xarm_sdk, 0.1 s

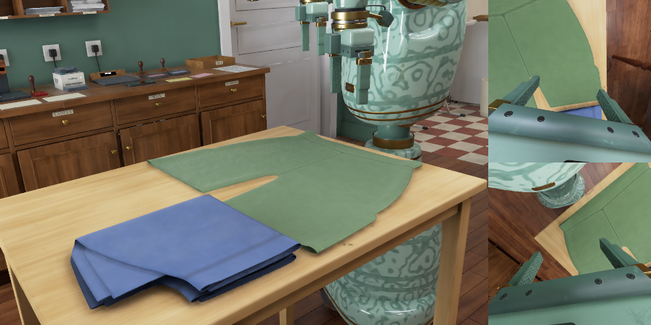R 284 37 264, 0 0 -100, 0 100 0, 110. L 361 441 222, 0 0 -100, 0 100 0, 110. Base. Camera 746 1273 406, -19 -92 -34, -98 22 -5
right.set_servo_cartesian([283.5, 36.8, 264.5, 180.0, -0.1, 180.0])
right.set_gripper_position(850)
left.set_servo_cartesian([361.4, 440.6, 222.3, 180.0, -0.1, 180.0])
left.set_gripper_position(850)
base.move(0.0, 0.0, 0.0)

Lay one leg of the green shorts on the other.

right.set_servo_cartesian([282.7, 36.5, 265.1, 180.0, 0.0, 180.0])
base.move(-14.9, 29.4, 0.0)
